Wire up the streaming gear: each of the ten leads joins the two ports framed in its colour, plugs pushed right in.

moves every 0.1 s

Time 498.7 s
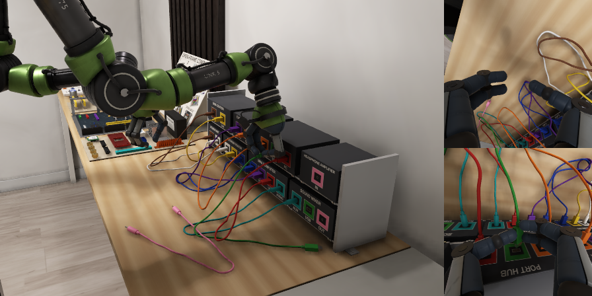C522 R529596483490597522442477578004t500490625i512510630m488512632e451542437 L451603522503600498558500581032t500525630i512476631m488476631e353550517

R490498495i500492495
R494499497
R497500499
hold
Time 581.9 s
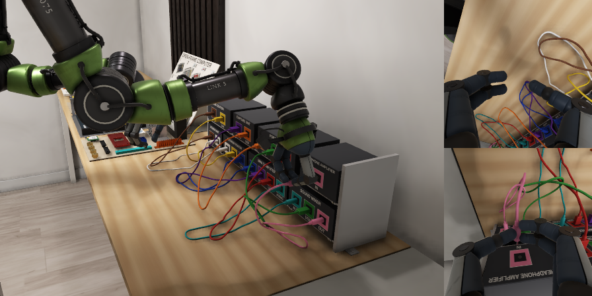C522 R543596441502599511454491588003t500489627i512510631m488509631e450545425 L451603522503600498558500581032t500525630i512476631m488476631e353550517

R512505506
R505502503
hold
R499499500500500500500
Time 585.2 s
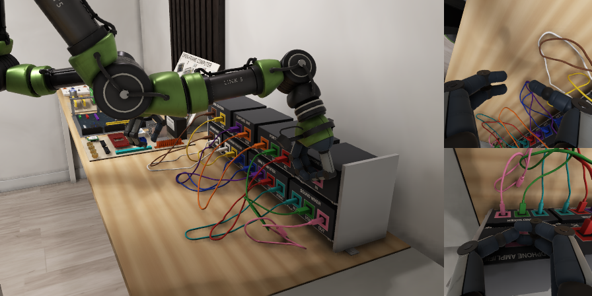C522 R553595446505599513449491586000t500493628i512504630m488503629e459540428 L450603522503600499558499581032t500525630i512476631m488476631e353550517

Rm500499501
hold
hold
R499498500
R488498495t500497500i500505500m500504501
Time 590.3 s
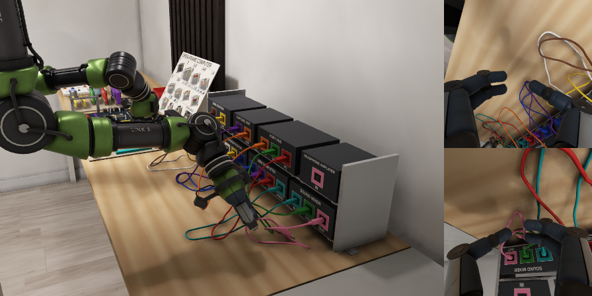C522 R522621441546588510479500598018t500482630i512517631m488517631e417551415 L451603522503600498558500581032t500525630i512476631m488476631e353550517

hold
hold
hold
R499500503
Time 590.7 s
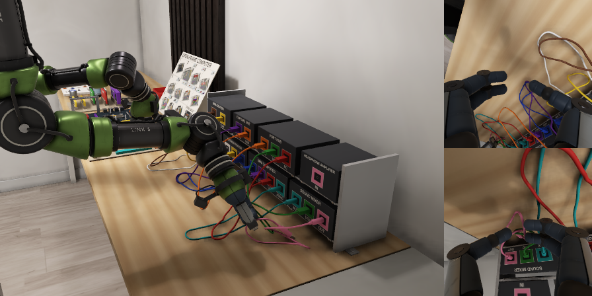C522 R522621441546588510479500598018t500482630i512517631m488517631e417551415 L451603522503600498558500581032t500525630i512476631m488476631e353550517

R498501506
R498502507
R499503506
R500503504
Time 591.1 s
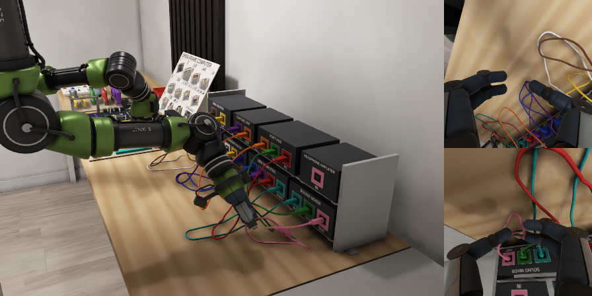C522 R521621443546588510479500598018t500482630i512517631m488517631e418551415 L451603522503600498558500581032t500525630i512476631m488476631e353550517

R500503502
R500502501
hold
hold
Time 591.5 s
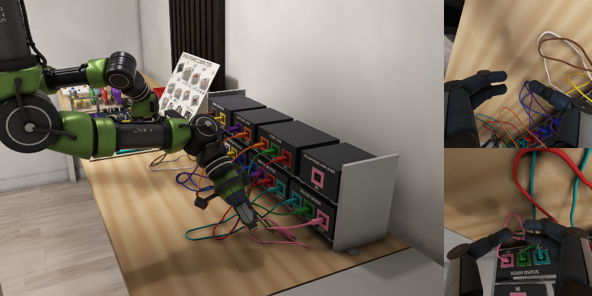C522 R522622444546588510479500598018t500482630i512517631m488517631e419551416 L451603522503600498558500581032t500525630i512476631m488476631e353550517

hold
R498495499t500495500i500505500m500505500
R495491499
R493488498
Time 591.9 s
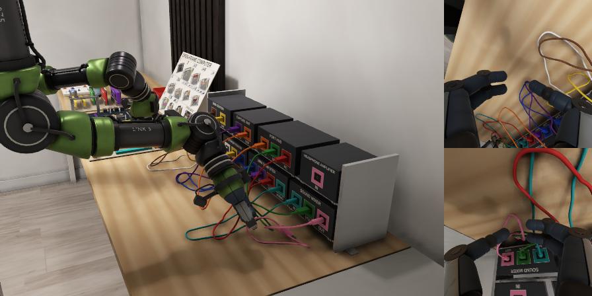C522 R521621444546588510479500598025t500478630i512520631m488520631e418551416 L451603522503600498558500581032t500525630i512476631m488476631e353550517

R493488499
R494489499
R495491499
hold
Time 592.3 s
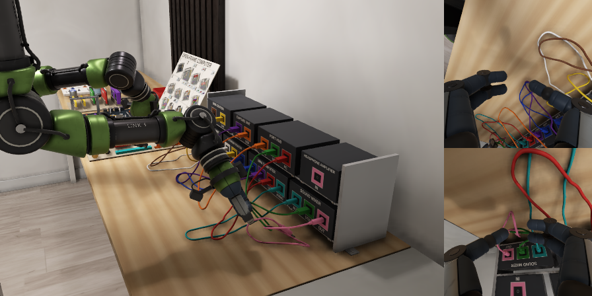C522 R519617444546588510479500598027t500477630i512522631m488522631e416551414 L451603522503600498558500581032t500525630i512476631m488476631e353550517

hold
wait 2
R500500498
R501502497
R504506497
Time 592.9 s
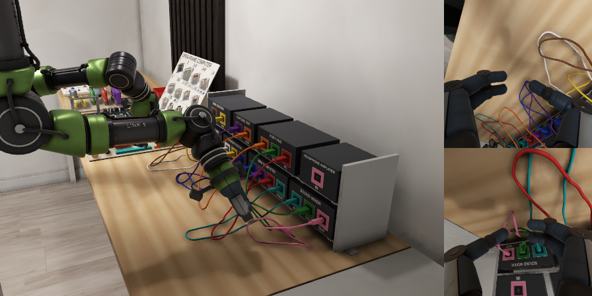C522 R519617443546588510479500598027t500477630i512522631m488522631e416551414 L451603522503600498558500581032t500525630i512476631m488476631e353550517

R506510498
R507512499
R506511500
R503507500
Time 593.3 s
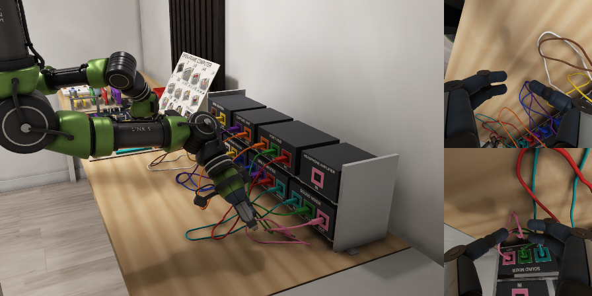C522 R522621443546588510479500598027t500477630i512522631m488522631e418551415 L451603522503600498558500581032t500525630i512476631m488476631e353550517

R501503500
hold
hold
R499499500501500497500
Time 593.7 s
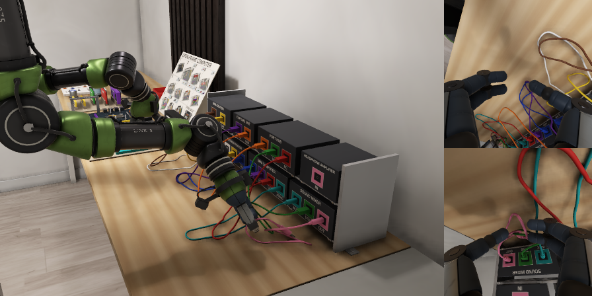C522 R522622443546588510479500598027t500477630i512522631m488522631e419551416 L451603522503600498558500581032t500525630i512476631m488476631e353550517

R498500500502499494500
R497501500503497489500
R497501500503496485500
R497501500504495482500
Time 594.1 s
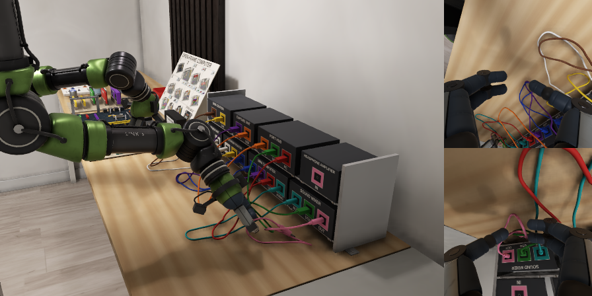C522 R522622443555583514477500597027t500477630i512522631m488522631e414551413 L451603522503600498558500581032t500525630i512476631m488476631e353550517

R496501501504495482500
R496501501504496485500
R497501501503497488500
R498500500502498493500
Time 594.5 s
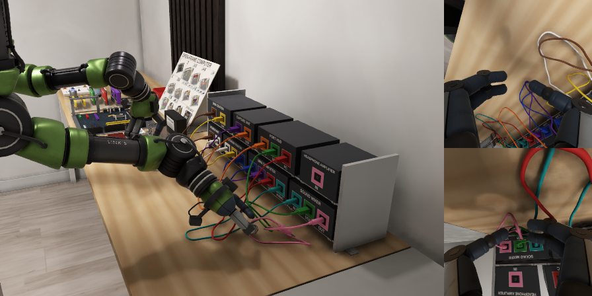C522 R522622443568570520472500596027t500477630i512522631m488522631e409551410 L451603522503600498558500581032t500525630i512476631m488476631e353550517

R499500500
hold
hold
R500500499t500504500i500495500m500495500
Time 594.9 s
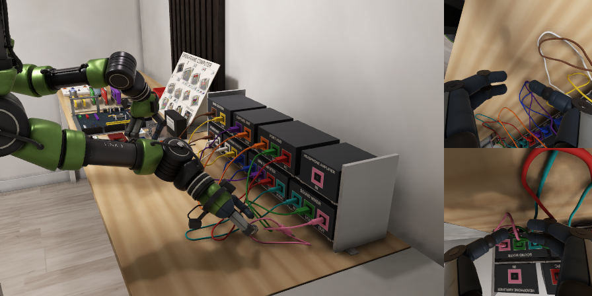C522 R522622444570568521471500596027t500477630i512522631m488522631e408551410 L451603522503600498558500581032t500525630i512476631m488476631e353550517

R501500498t500505500
R501500498t500505500i500495500m500495500
Rt500505500i500495500m500495500
Rt500505500i500495500m500495500
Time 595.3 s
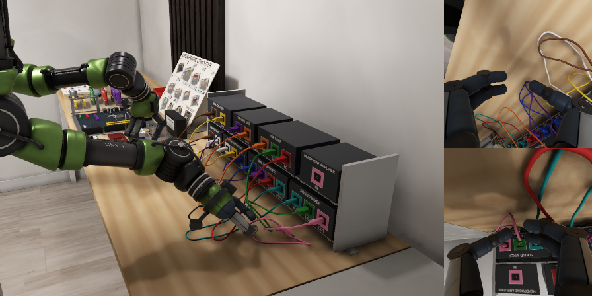C522 R522623443570568521471500596015t500484630i512515631m488516631e408551410 L451603522503600498558500581032t500525630i512476631m488476631e353550517

Rt500505500i500495500m500495500
Rt500505500i500495500m500495500
Rt500505500i500495500m500495500
Rt500505500i500495500m500495500
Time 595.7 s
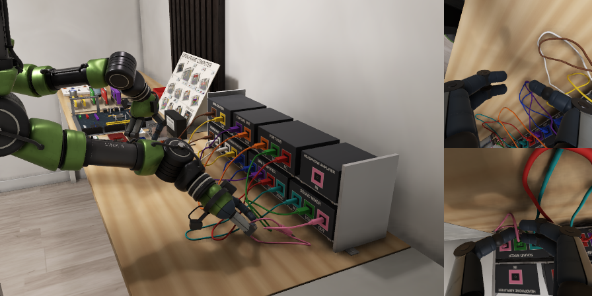C522 R522623443570568521471500596003t500490630i512510631m488510631e408551410 L451603522503600498558500581032t500525630i512476631m488476631e353550517

Rt500505500i500495500m500494500
Rt500505500i500495500m500494500
Rt500506499i500494499m500494499
Rt500501499i500494499m500493499
